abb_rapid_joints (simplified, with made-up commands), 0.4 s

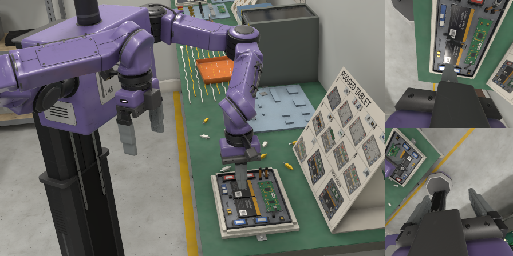R joints 154 66 48 128 -26 -110 89, 370 -250 333, 0 0 -100, 0 -100 0, 94. L joints 80 14 86 86 50 100 -15, 483 -23 105, 1 0 -100, 84 55 1, 0. Torso joints 813. Base. Camera 1003 -1065 882, -47 75 -46, 87 49 -8
T_ROB_R: MoveAbsJ [153.6,65.9,47.6,128.4,-25.9,-110.3,89.1], v10, fine, tool0;
T_ROB_R: g_MoveTo 94.0;
T_ROB_L: MoveAbsJ [80.5,13.8,86.0,85.5,50.1,99.7,-14.8], v10, fine, tool0;
T_ROB_L: g_MoveTo 0.0;
Set_torso [813.2];
Set_base [0.0,0.0,0.0];

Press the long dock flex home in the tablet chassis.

T_ROB_R: MoveAbsJ [153.6,66.2,47.5,128.3,-26.0,-110.4,88.9], v10, fine, tool0;
T_ROB_L: MoveAbsJ [78.3,24.4,85.5,101.4,46.8,100.0,-9.3], v200, fine, tool0;
T_ROB_L: g_MoveTo 0.2;
Set_base [0.0,0.1,0.0];
